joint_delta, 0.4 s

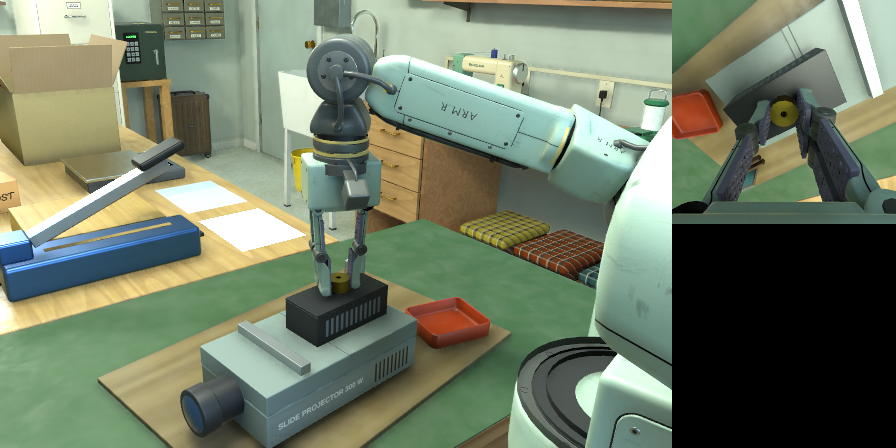R joints 83 108 -66 108 -64 106 -112, 603 -177 148, 0 0 -100, 59 81 0, 25. Torso joints 584. Base. Camera 173 327 471, 61 -71 -36, -75 -66 2

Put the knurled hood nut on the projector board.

R487476519496486528025492 B500500500
